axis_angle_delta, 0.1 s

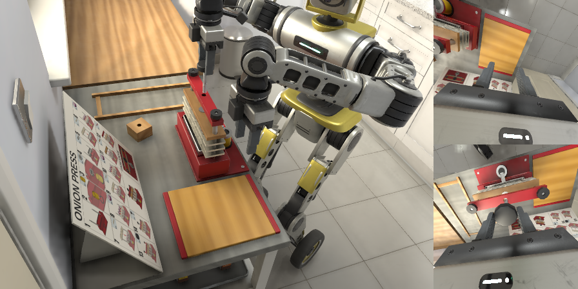R 408 -125 312, 0 0 -100, 40 92 0, 46. L 509 125 272, -1 0 -100, 34 94 0, 48. Base. Camera 990 494 801, -54 -51 -67, -73 68 6

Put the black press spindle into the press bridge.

right position: 0.0 0.0 -0.5; rotation: 0.81 0.59 0.00 0.5; gripper: 4.2
left position: 0.0 0.0 0.0
base: 0.0 0.0 0.0
